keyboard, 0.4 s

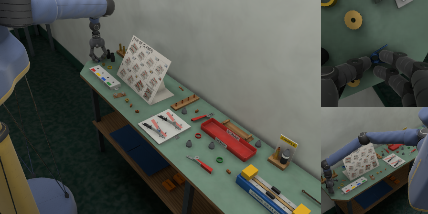R -433 1142 1981, 0 100 0, -99 0 -13, 8, tips 0 -17 176, 15 17 178, -15 9 177. Base. Camera 1163, 2 63 78, 100 -2 0

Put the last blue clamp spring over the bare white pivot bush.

> r8 x4
